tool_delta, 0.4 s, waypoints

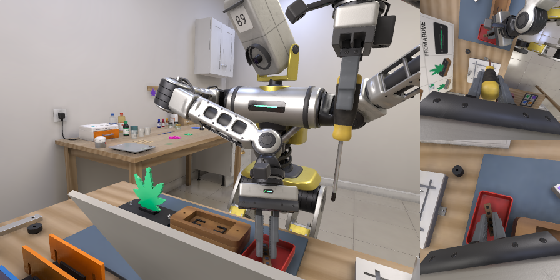R 114 281 406, -6 86 -50, -99 0 13, 13. L 206 3 373, 0 100 1, 51 -1 86, 29. Base. Camera 314, 1 18 98, 100 -3 0

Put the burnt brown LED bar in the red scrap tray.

R498500503500500498515 L500499501500500500490 B500500500
